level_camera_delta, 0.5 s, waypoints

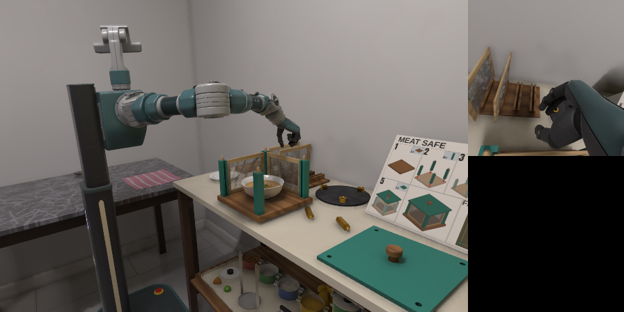R 209 262 1226, -5 95 32, 97 -3 24, 24, tips 15 27 124, 24 66 125, 7 67 126, -10 41 64, -22 39 57. Base. Camera 476, -1 24 97, 100 5 0

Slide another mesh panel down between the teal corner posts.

R535504590500572503501t500499500i500500500m500500500r500500502l501500503 B500500500
